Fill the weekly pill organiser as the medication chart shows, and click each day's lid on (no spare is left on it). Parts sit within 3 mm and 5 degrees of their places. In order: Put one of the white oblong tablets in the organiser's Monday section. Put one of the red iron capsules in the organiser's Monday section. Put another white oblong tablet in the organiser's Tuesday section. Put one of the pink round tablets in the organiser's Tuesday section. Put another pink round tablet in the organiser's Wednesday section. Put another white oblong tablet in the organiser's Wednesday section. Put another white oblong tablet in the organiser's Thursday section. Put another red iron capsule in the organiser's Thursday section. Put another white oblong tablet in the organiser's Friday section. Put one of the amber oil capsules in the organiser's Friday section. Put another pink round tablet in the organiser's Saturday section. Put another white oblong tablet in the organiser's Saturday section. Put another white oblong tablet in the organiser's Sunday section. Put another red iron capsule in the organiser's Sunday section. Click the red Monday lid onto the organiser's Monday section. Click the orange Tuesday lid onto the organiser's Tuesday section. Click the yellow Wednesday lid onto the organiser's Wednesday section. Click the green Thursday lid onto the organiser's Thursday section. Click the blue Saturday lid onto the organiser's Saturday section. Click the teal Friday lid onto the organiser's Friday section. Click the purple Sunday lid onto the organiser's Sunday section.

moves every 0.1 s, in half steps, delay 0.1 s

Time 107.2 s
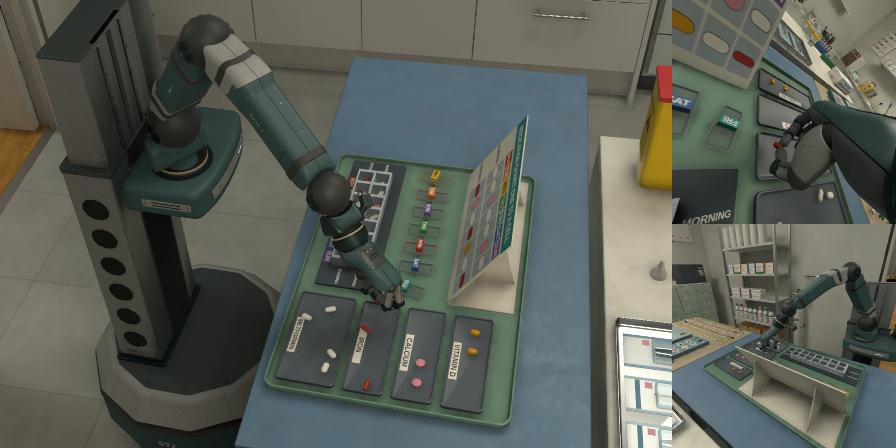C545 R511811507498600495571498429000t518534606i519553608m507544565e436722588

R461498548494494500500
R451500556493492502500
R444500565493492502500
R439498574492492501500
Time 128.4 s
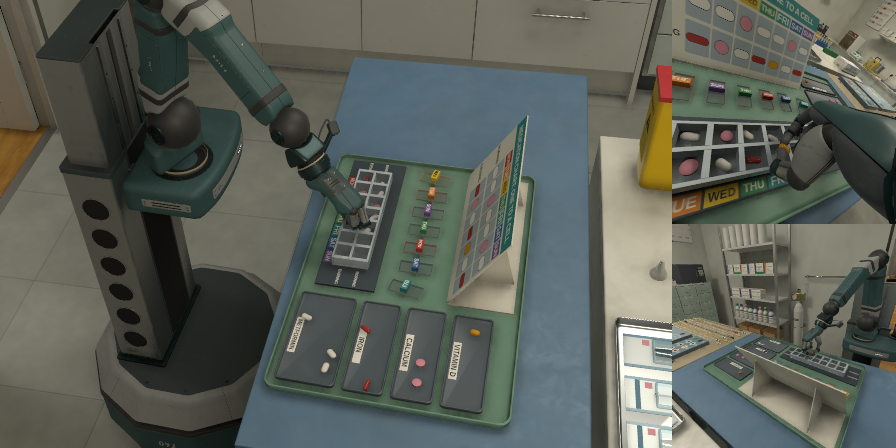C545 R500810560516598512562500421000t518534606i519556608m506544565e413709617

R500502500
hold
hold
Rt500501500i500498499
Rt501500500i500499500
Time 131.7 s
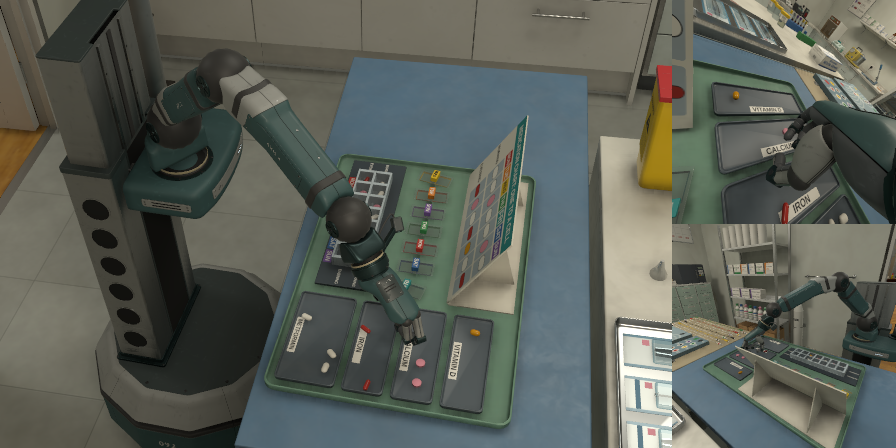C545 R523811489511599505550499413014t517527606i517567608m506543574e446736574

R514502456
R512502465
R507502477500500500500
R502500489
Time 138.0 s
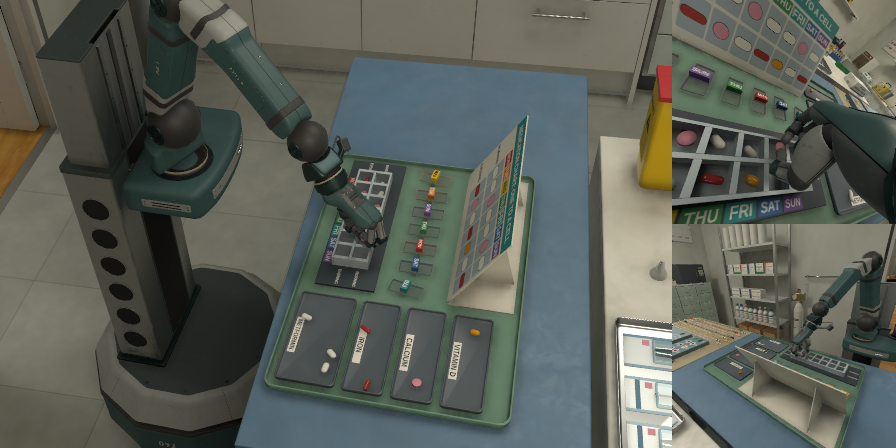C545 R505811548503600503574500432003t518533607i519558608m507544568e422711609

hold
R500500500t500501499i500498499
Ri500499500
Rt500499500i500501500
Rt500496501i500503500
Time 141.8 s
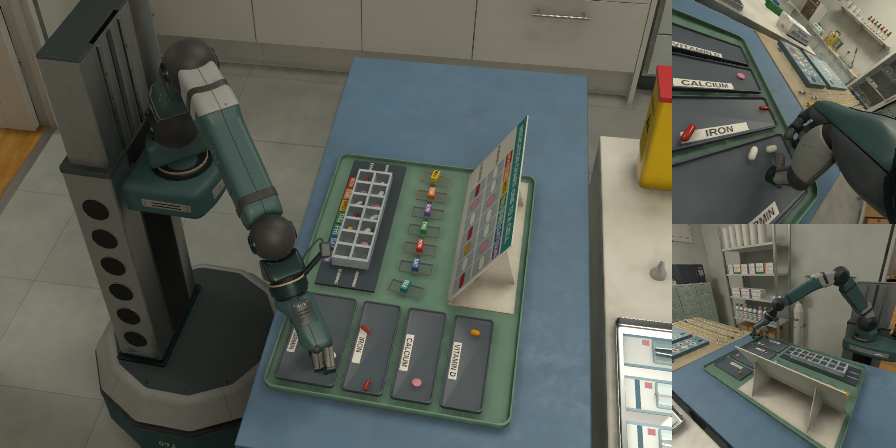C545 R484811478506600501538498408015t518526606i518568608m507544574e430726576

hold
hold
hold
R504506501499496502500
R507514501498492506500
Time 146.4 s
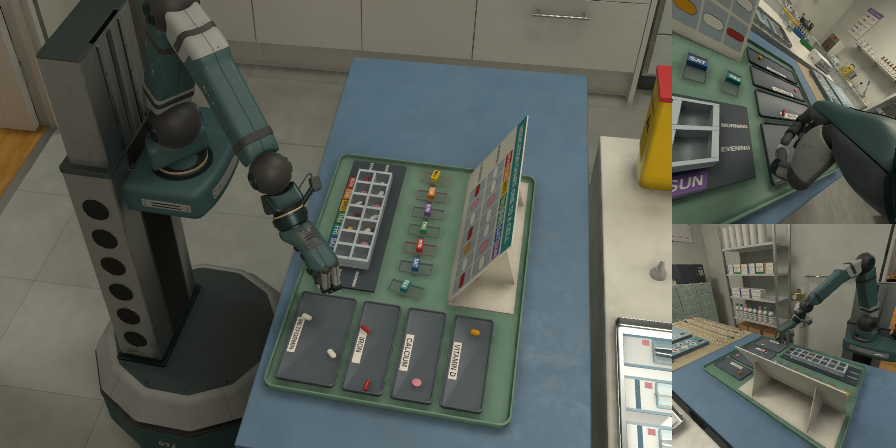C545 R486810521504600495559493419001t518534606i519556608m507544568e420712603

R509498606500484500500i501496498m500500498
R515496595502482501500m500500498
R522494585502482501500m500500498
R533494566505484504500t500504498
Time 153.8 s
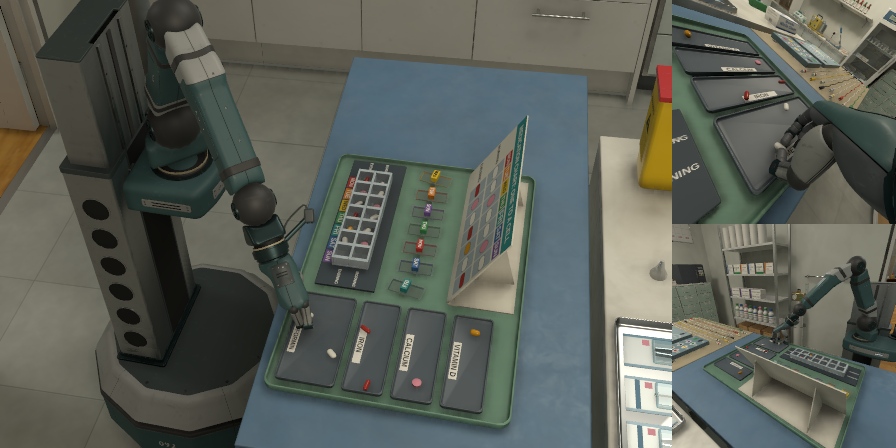C545 R478816505521598504523498403001t518534606i519555607m506544568e422715594

R499474502
R500472500
R500482500
hold
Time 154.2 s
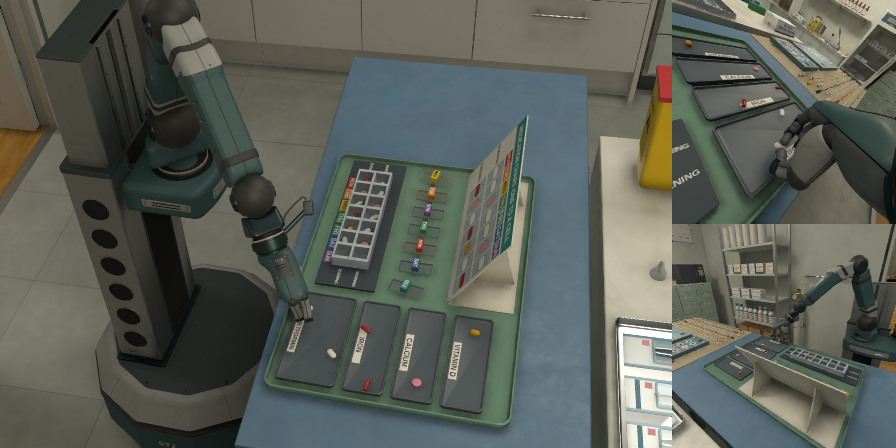C545 R478811506521598503523498403001t518534606i519555608m506544568e421714596

hold
R514500515502494501500
R526498531502490504500
R537498546502486504500
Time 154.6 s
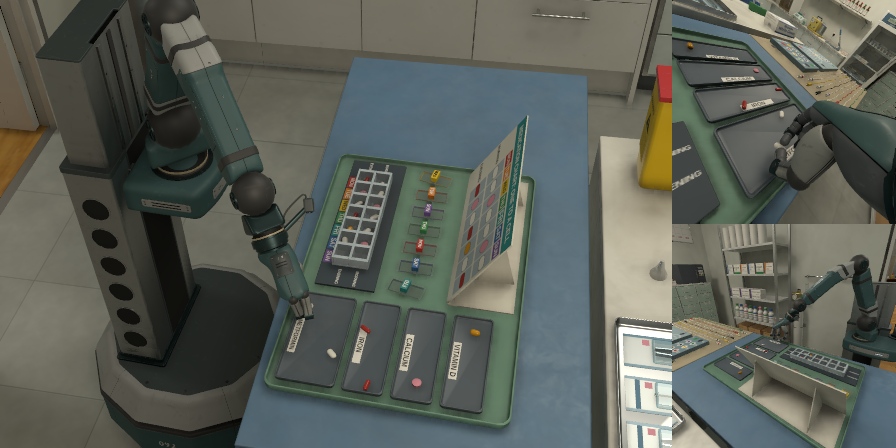C545 R479811507521598504524499403001t518534606i519555608m506544568e421714597

R545498555502482504500
R556498564503478505500
R560498571505476507500
R557496571503478505500
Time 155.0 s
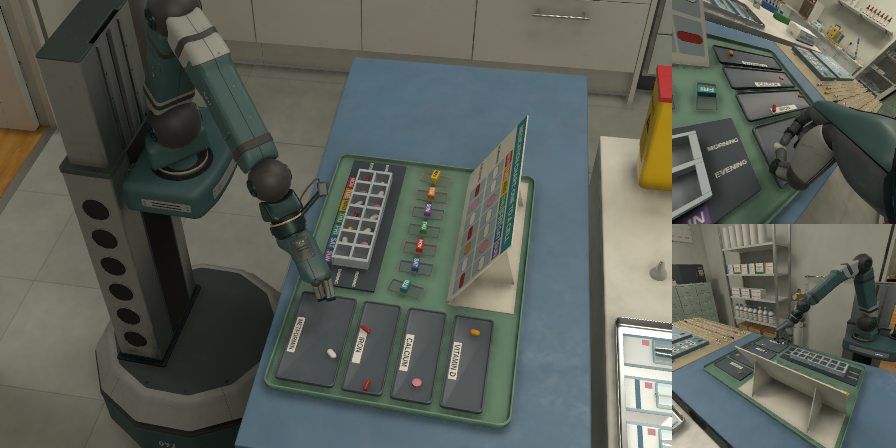C545 R489811520516598509539502408001t518534606i519555608m506544568e422713601

R553494567502478504500
R547492562500480503500
R541492554497482500500
R530496545496486499500
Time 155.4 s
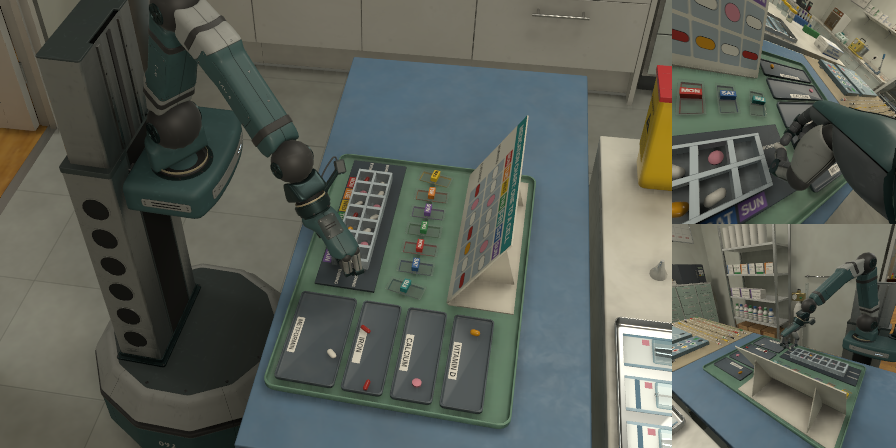C545 R499809533511599511552504415001t518534606i519555608m506544568e423712605

R521502537494488498500
R513510525
R508514512498496499500
R503512505
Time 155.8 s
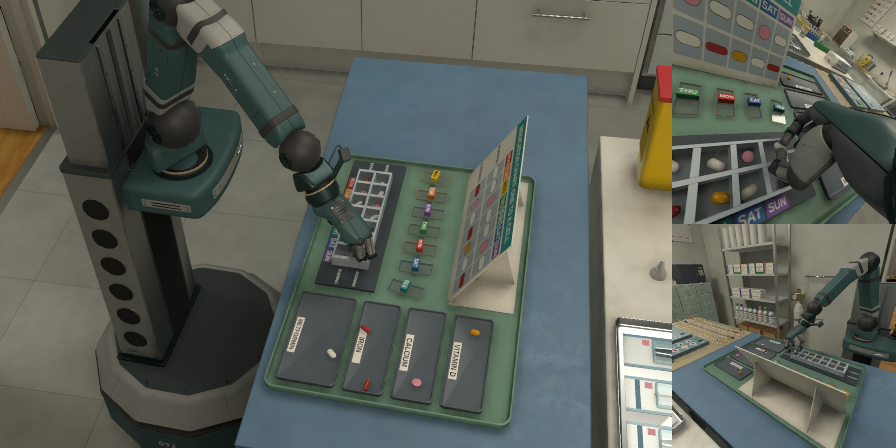C545 R502810539512599509558500419001t518534606i519555608m506544568e422711607

hold
hold
hold
Ri500498499
Ri500499500
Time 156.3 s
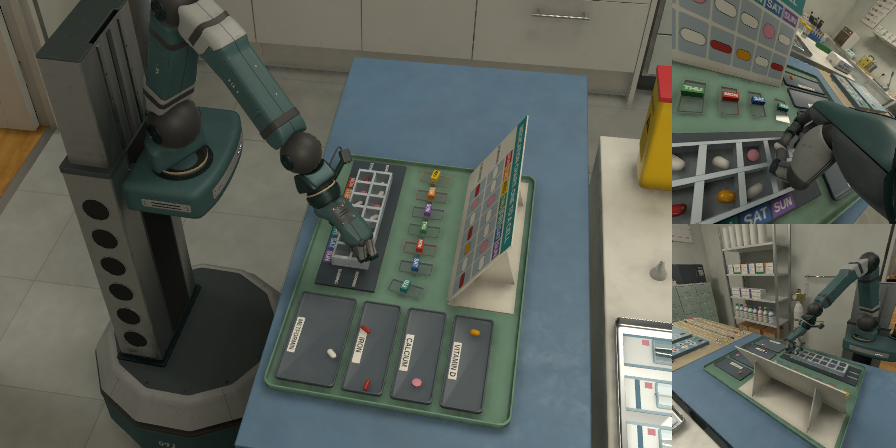C545 R503811539512599509559500419001t518534606i519555608m506544568e423712607

Rt500499500i500501500
Rt500496500i500503500
Rt500494500i500506499
Rt500495501i499509500m500500503
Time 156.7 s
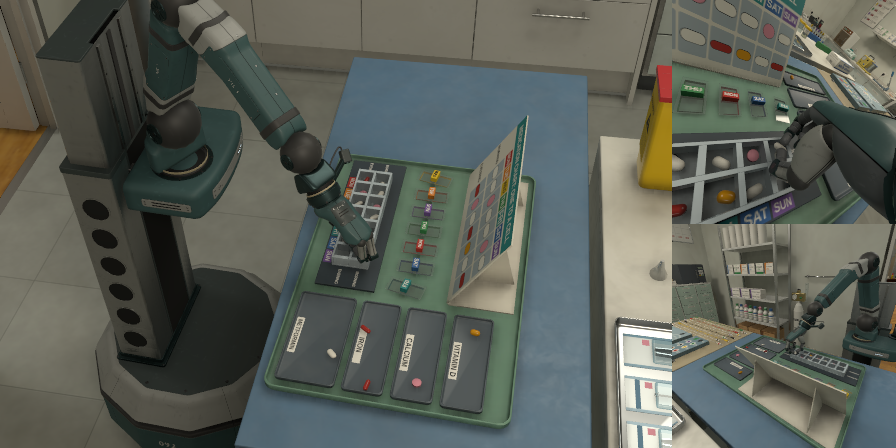C545 R503811539512599509559500419002t518533606i519556608m506544568e423712607

Rt500498500m500500504
Ri499504500m500500505
hold
Ri499500500m500500502
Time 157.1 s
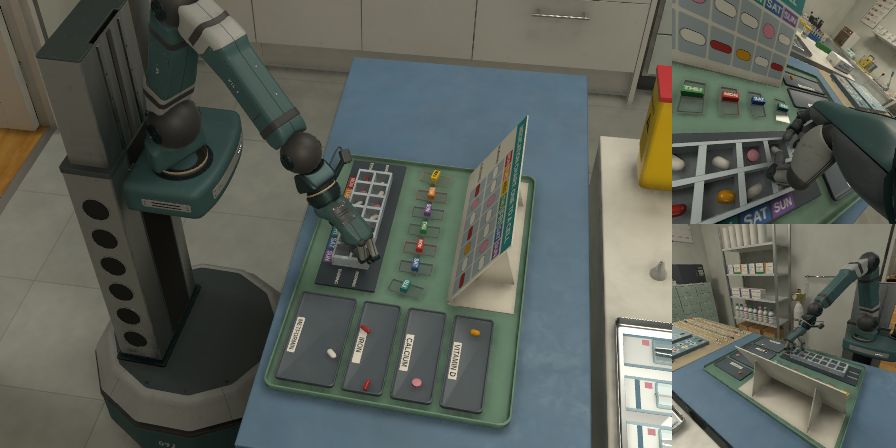C545 R503811539512599509559500419011t518528607i518565608m506543572e423712607

R501496498
R501484493t499500500m500500501
R500474482499500502500
R499478462495498503500
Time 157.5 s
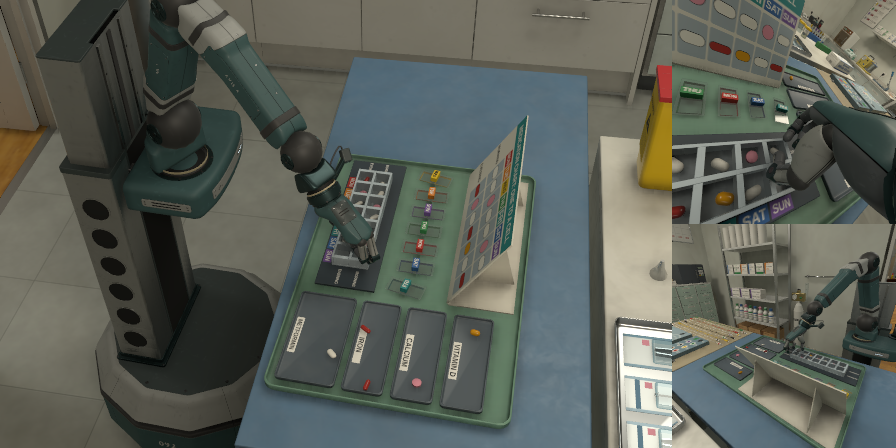C545 R503810539512599508559500419011t518528606i517565608m506543573e423711607

R502488440492496506500
R503498420489494509500
R502504406488492511500
R500506397487490512500
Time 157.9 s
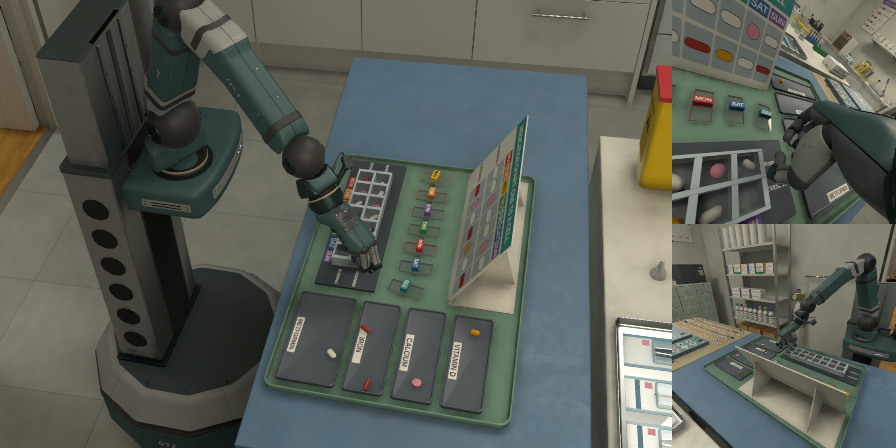C545 R503807527507600504561499421011t517528606i517565608m506543574e426713602

R501506389487490512500
R499506388487490512500
R501506389487488512500
R500506397487488512500
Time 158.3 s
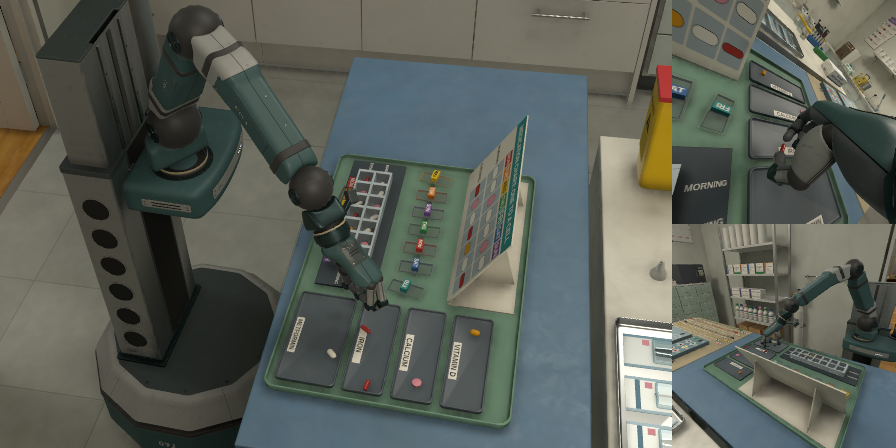C545 R503808501497600494568498426011t517528606i517565608m506543574e434722585

R499506404490490512500
R500506415491490511500
R499504425489490509500
R500502436491492508500
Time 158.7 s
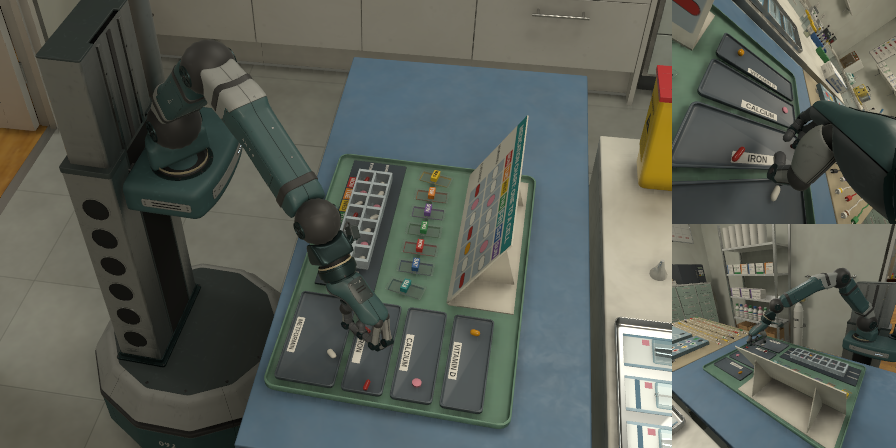C545 R503810483489599488573499431011t517528606i517565608m506543574e438730576

R500502445493494508500
R501504456495494506500
R500502466496496505500
R499500480
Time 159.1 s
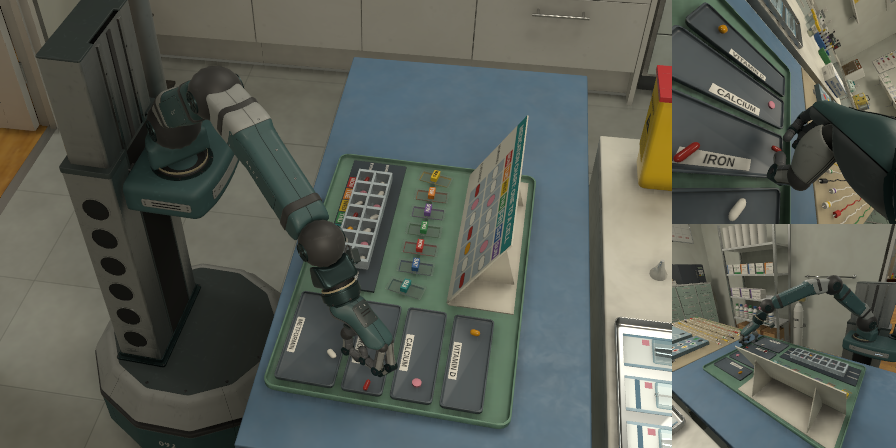C545 R504810471485597482577500436011t517528606i517565608m506543574e441737569

hold
hold
hold
hold
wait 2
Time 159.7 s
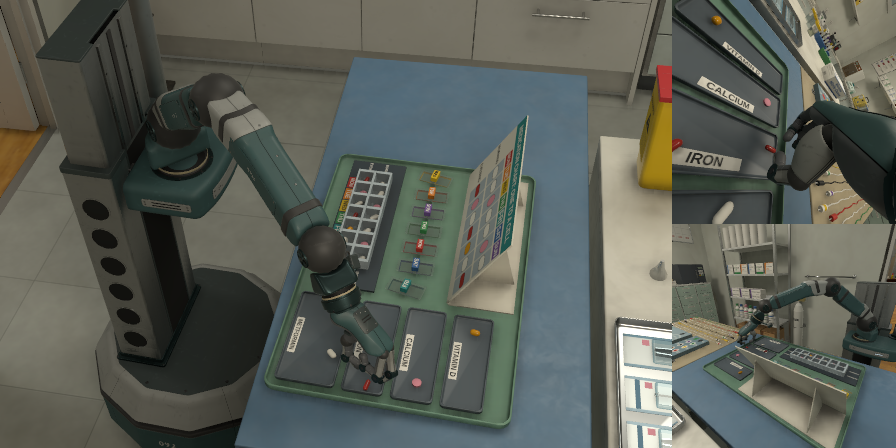C545 R503810469484597481577500436011t517528606i517565608m506543574e441739567

R500504500496496502500
R501508498493492502500
R501510498492490503500
R500512497490488505500
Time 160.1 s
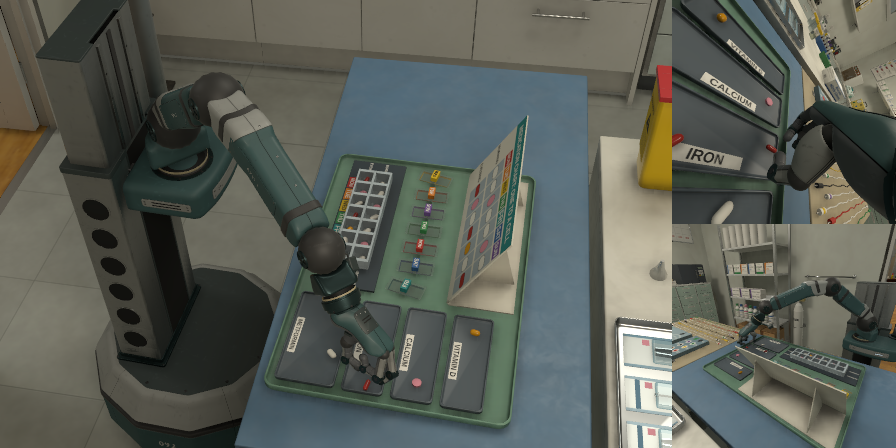C545 R503811469484596478579499439011t517528606i517565608m506543574e441739567

R500512497490488505500
R500514497490490505500
R500516497493490505500
R500518497493492505500
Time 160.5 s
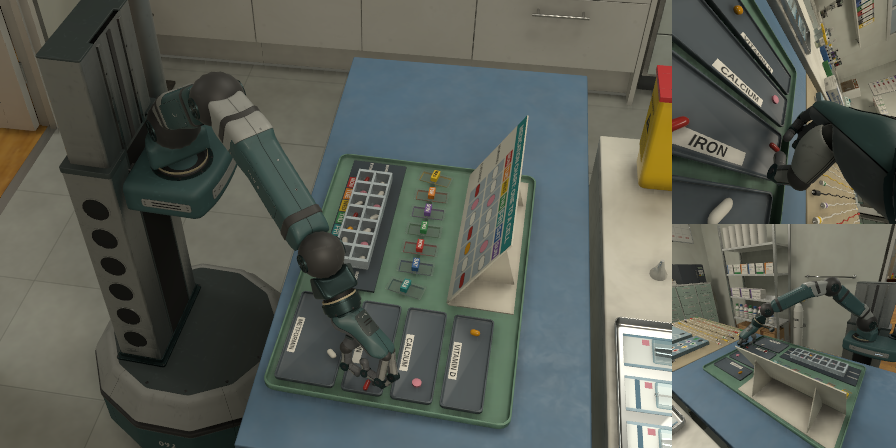C545 R503814468482594470584498446011t517528606i517565608m506543574e441739568

R500518497
R498516499
hold
hold
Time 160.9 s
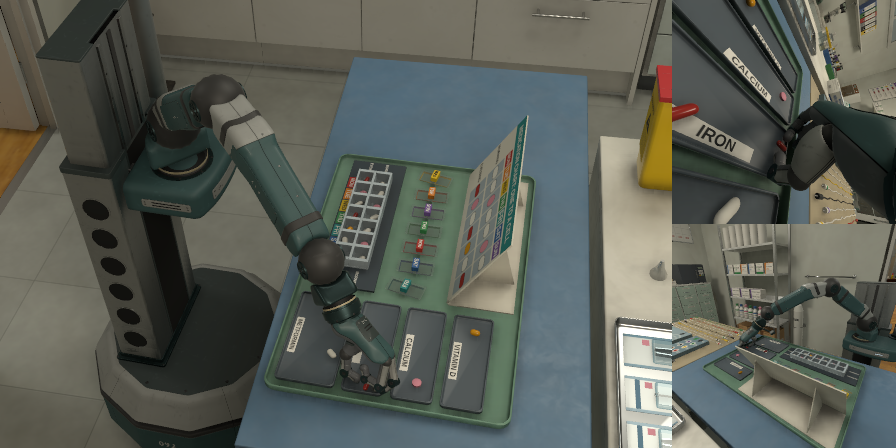C545 R503817467482593467585498448011t517528606i517565608m506543574e441740567

R500502500
hold
Rt500505500i500495500
hold
Ri501495500
Ri501495500
Rt500502500i500495500
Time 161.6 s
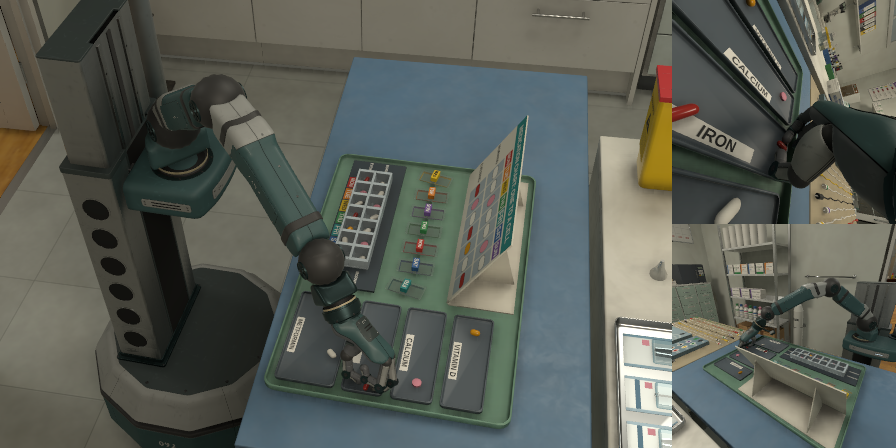C545 R503817467482593467585498448005t517533606i518561608m506543574e441740567

Ri500495500
Rt500502500i500494500
Rt500503500i501494500
Ri501495499
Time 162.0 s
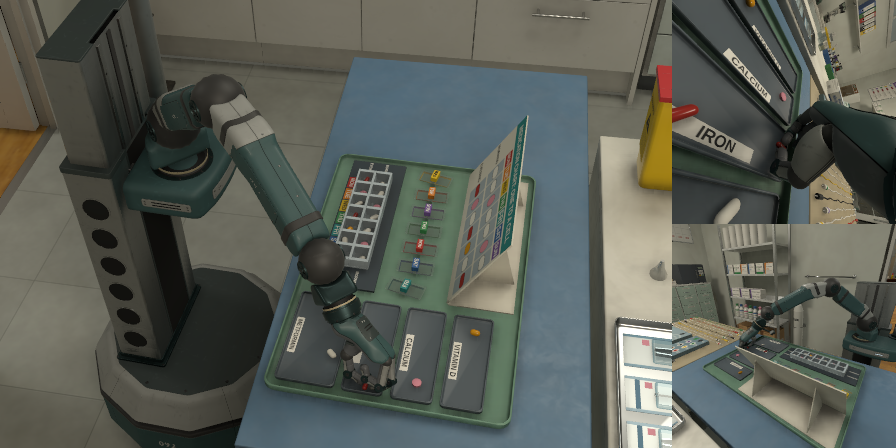C545 R503817467482593467585498448000t517535607i518556608m506543574e441740567

Rt501500499i501498498
Rt501502498i501496497m500500497
hold
Rt500504498m500500497
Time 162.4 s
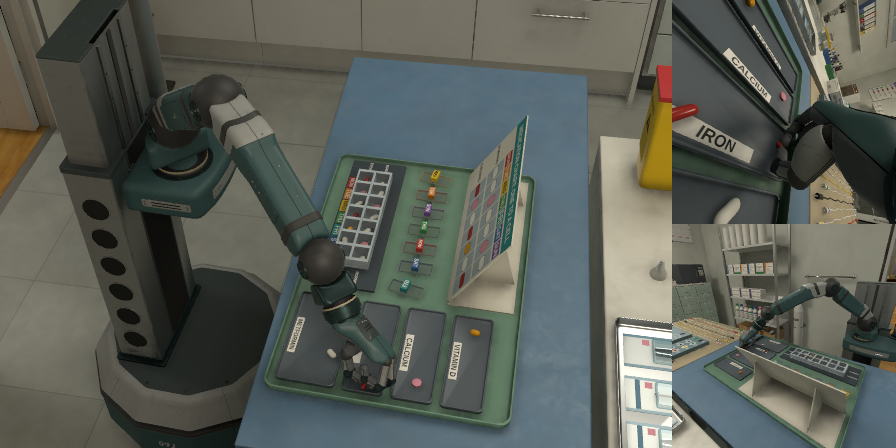C545 R503817467482593467585498448000t518535606i519554608m506543573e441740567

R500496500m500500497
R500490500
R500482500t500503499m500500497
R498478499t500502499i500498499m500500497
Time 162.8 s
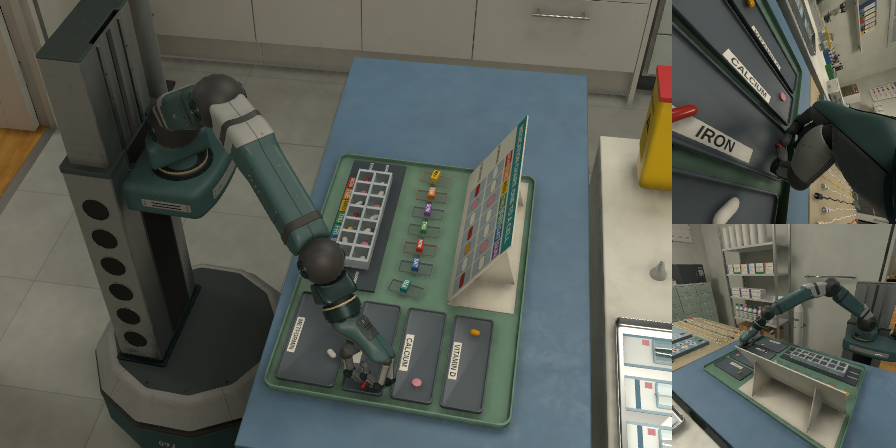C545 R503816467482593467585499448000t517535606i519554608m506543569e441739567

R498474499
R500472500m500501500
R500478500m500500501
hold
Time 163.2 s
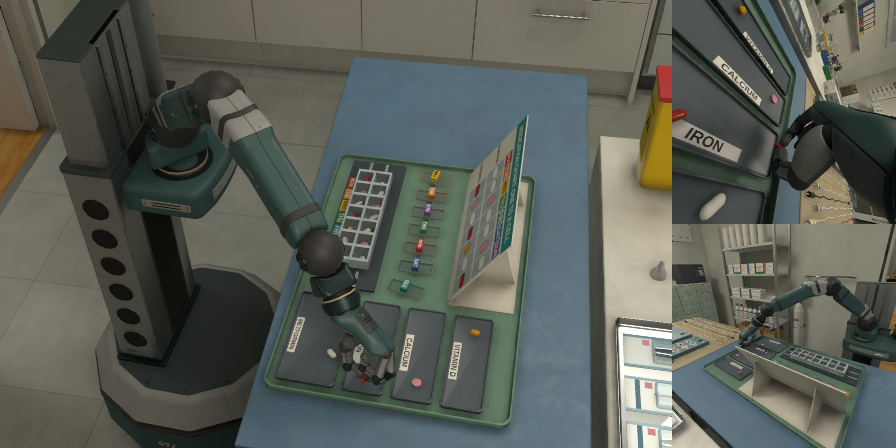C545 R503811467482593467585498448000t517535606i519554608m506544567e441738568

hold
hold
R497500519
R496500539500498500500
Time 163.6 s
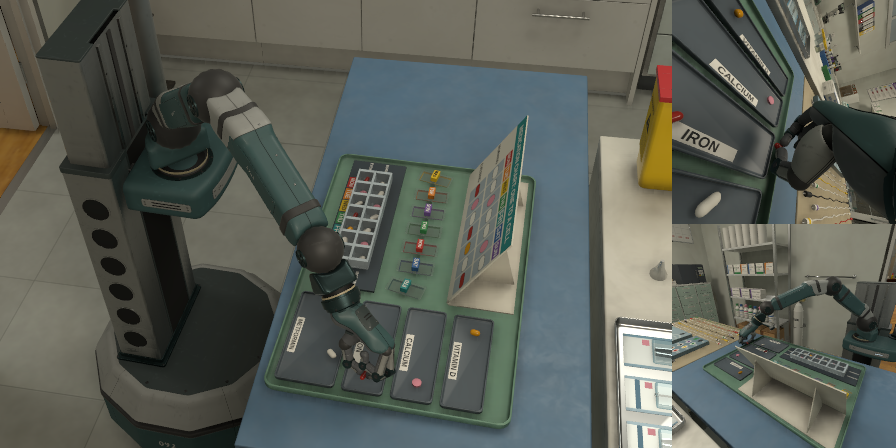C545 R503810468482593467585498448000t517535606i519554608m506543568e440737569

R493498557503498500500
R492500570503498500500
R489500583503496500500
R488498593506496500500
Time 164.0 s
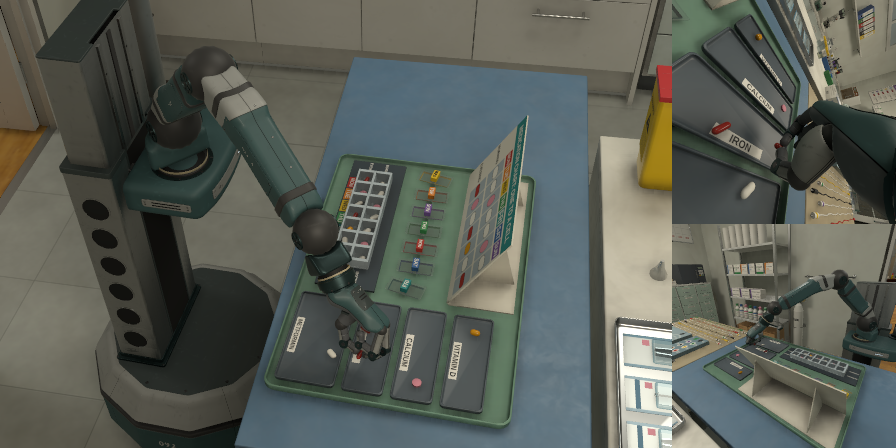C545 R501810480483593468586499450000t517535606i519554608m506543568e438730575

R489498601507496501500
R488500606507494501500t501503499i500497499
R486500607506494500500
R488498609506494500500t501504498m500501499
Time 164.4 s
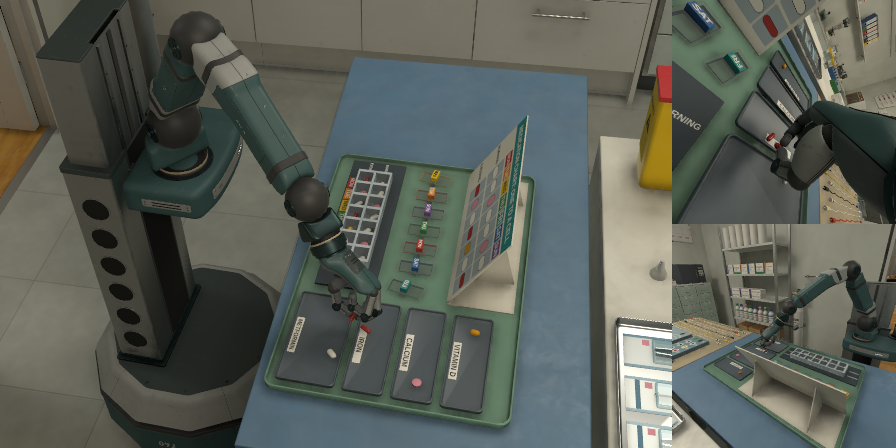C545 R498810501484594470588500453000t517535606i519554608m506543568e432720588

R489498604506492500500i501496498m500501498
R490496597504492501500
R492496588504492501500m500500498
R493496578504492501500
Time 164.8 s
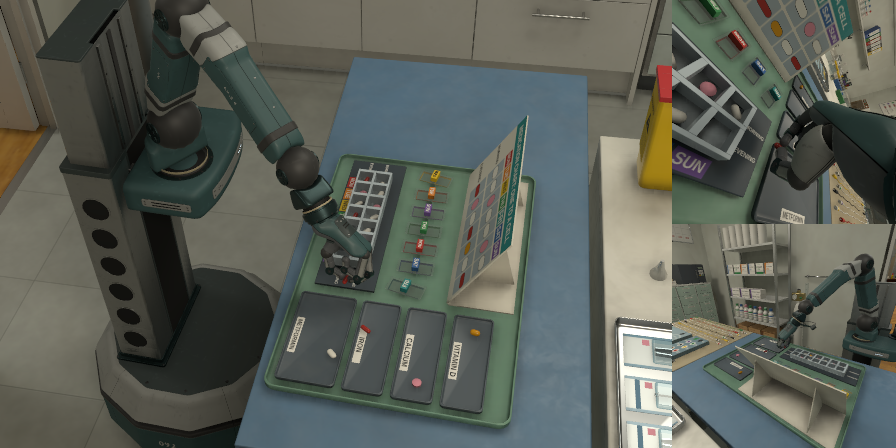C545 R495810525486595472591501459000t518535606i519554609m506544566e424712603

R496494568503492500500
R498492560501492498500
R502496549501492498500
R504504538498494499500t500503499i500497499m500500501
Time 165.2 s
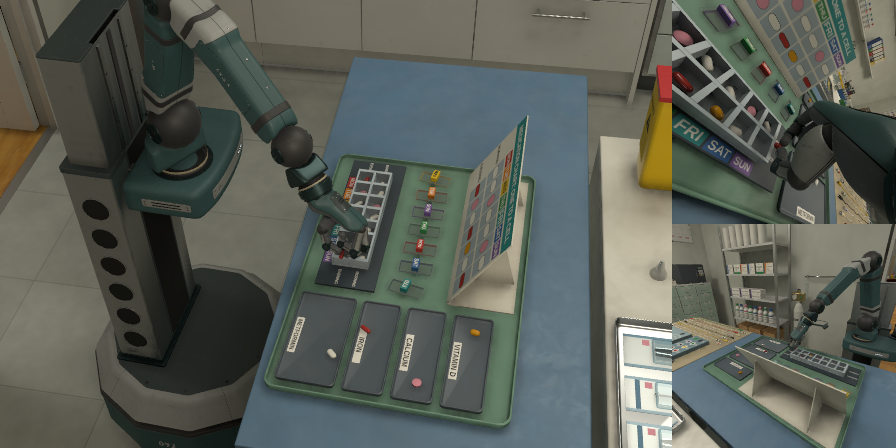C545 R495808536488595472593501463000t518535606i519554609m506544565e419710610

R503512521m500500502
R501514511500498500500
R502510504t501503499m500500502
R502504501
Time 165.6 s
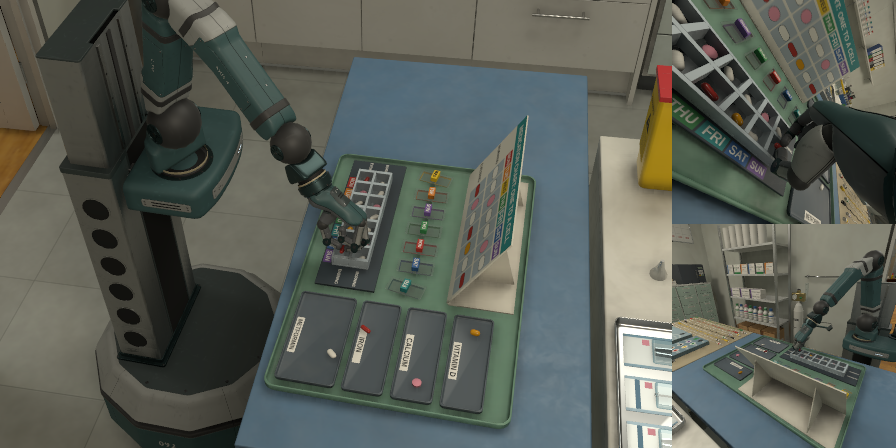C545 R495811541489595471594500466000t517535606i519554609m506544566e418710612

hold
hold
Rt500501499i500499499
Rt499500500i500499500
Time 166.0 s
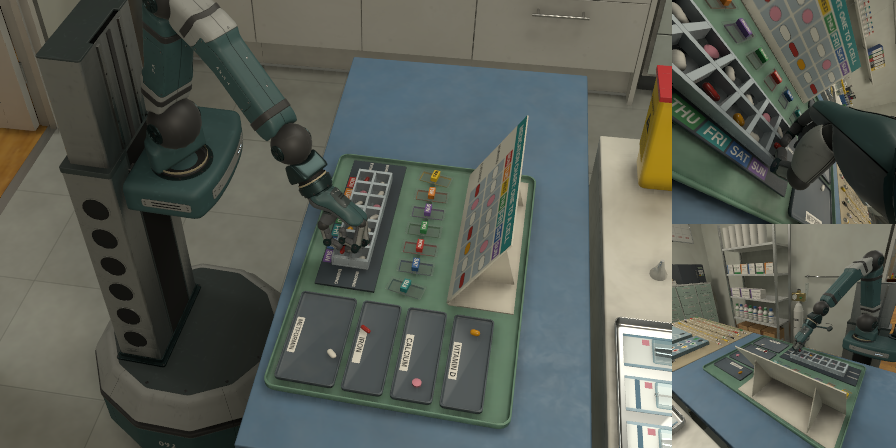C545 R495811541489595471594500466000t518535607i519554609m506544567e418710611

Rt500498500i500502500
Rt500495500i499505500
Rt500491501i499512499m500500502
Rt500495500
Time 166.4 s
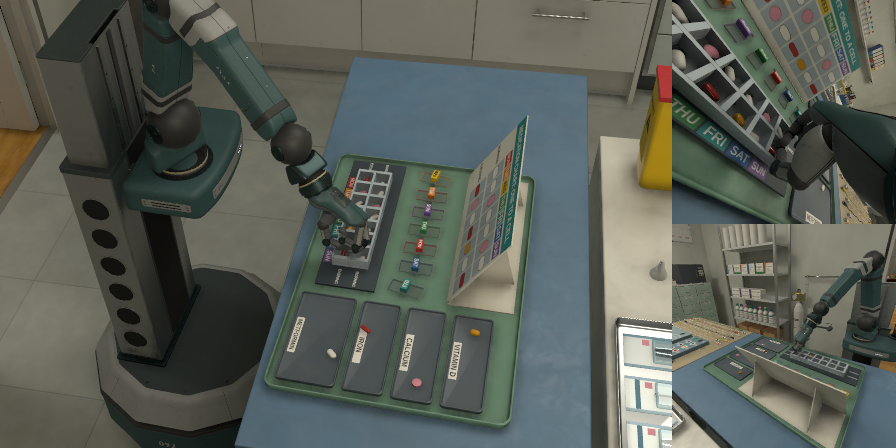C545 R495811541489595471594500466003t518532606i518557609m506544567e418710611

Rt500498500i499506499m500500502
Rm500500505
hold
hold
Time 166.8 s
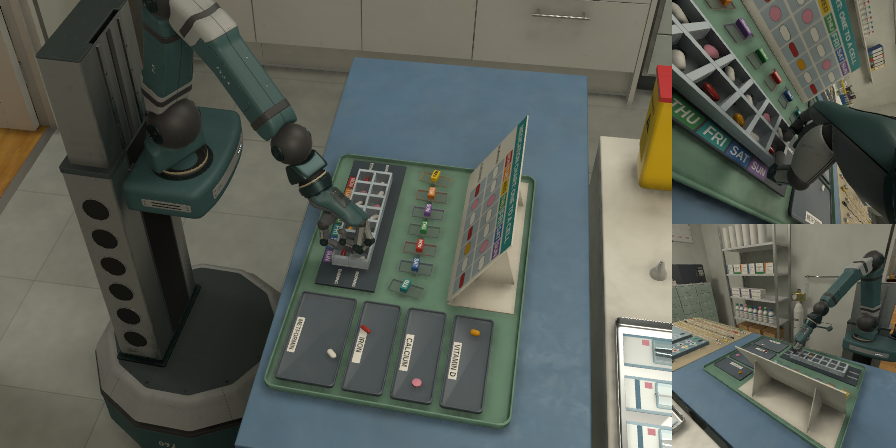C545 R495811541489595471594500466011t517529607i517565608m506544571e418710611

R500492500m500500502
R500482500
R500474500
R500474500
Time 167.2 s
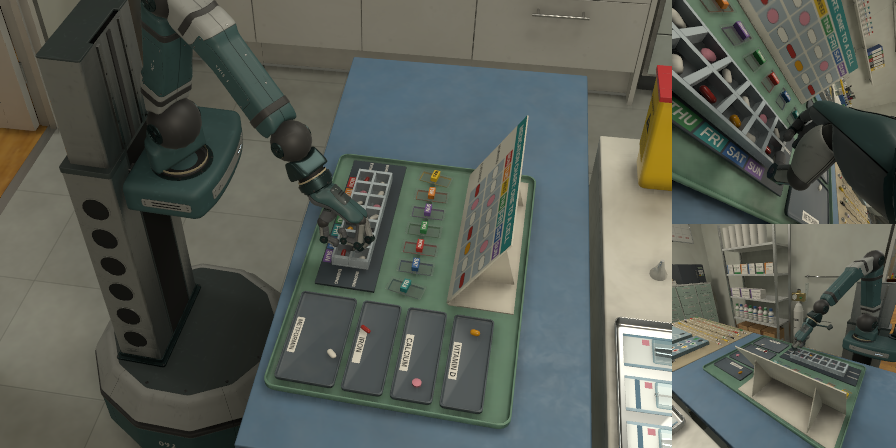C545 R495808541490595471594500466011t518529607i517565608m506544574e418710612

R500480500
hold
hold
hold
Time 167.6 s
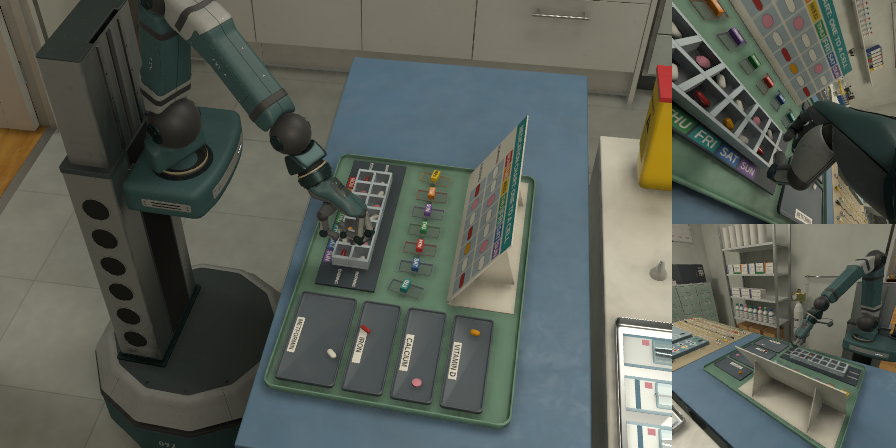C545 R495805541489595471594500466011t518529607i517565608m506544574e416709614

Rt500499501i500501502
Rt500493509i498509511
Rt501479517i497524517
Rt500470516i498533513
Rt501470509i500527506
Rt498477501
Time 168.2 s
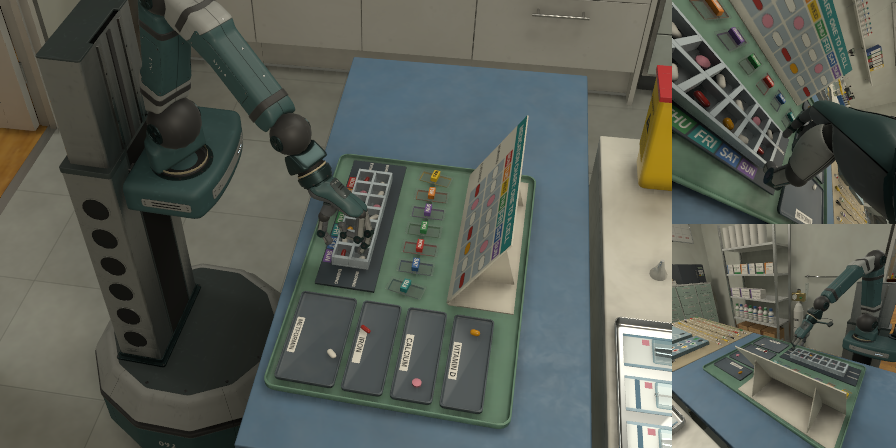C545 R495805541489595471594500466040t518511622i514588625m506544574e416709613

Rt497488498i501508498
Rt497494498i500504499
hold
hold
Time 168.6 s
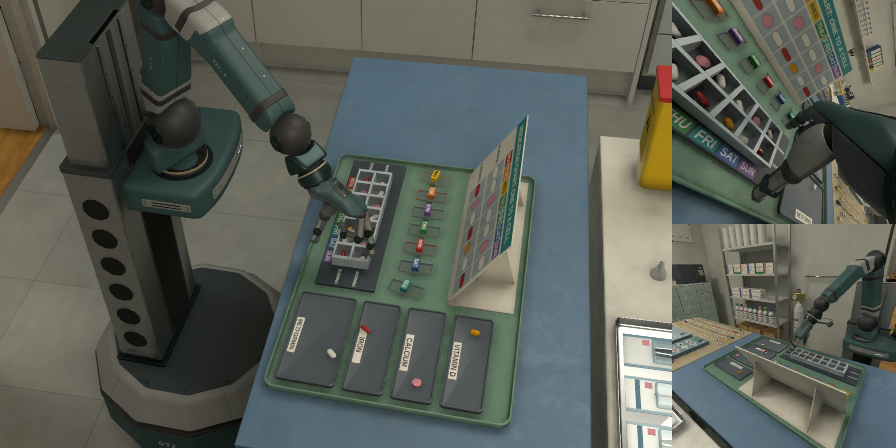C545 R495805541489595471594500466070t516489623i515605624m506544574e416709613

hold
R516500503503502497500t500508502i500495502
R534500506505502497500t500518502i500488502
R552500511507500498500
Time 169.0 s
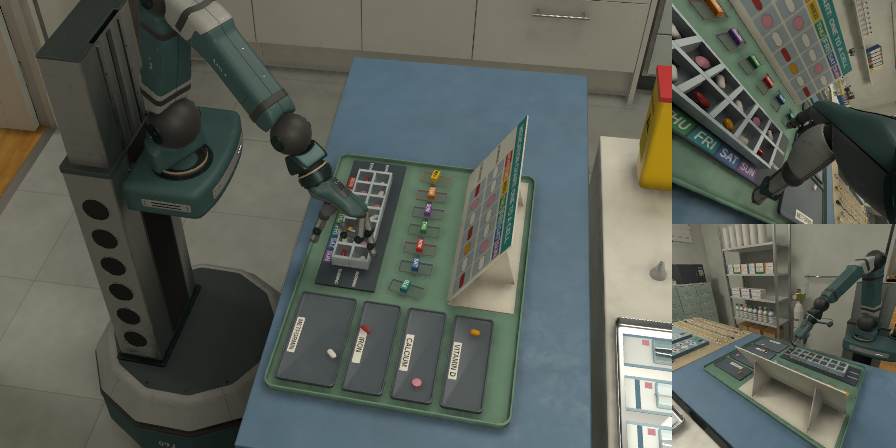C545 R496805541490595472594499465071t515489623i515605624m506544574e416709613

R562500514507496498500t500512500i500487500
R572502518506494500500t500509500i500490500
R579502519504492498500t500511500i500490500
R578504520504490498500t500513500i500489500
